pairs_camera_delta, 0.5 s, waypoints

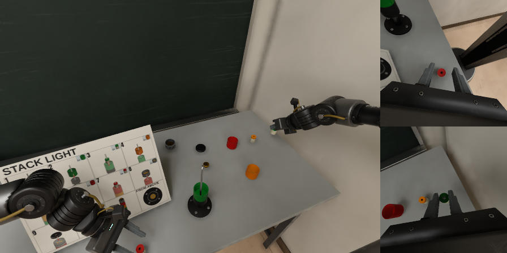R 404 1 846, -10 16 98, 99 -10 11, 23. L -151 335 508, 63 67 39, -22 64 -74, 43. Base. Head -17 41. Camera 659, 0 -75 -66

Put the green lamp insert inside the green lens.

R: position x=-113 y=+18 z=-110 rotation rx=-0.3 ry=-25.7 rz=-22.1 grip=-6 | L: position x=+0 y=+0 z=+0 rotation rx=-0.1 ry=+0.1 rz=+0.0 | base forward=+0 left=+0 turn_left=+0.0 | head pan=+0.1 tilt=+0.0
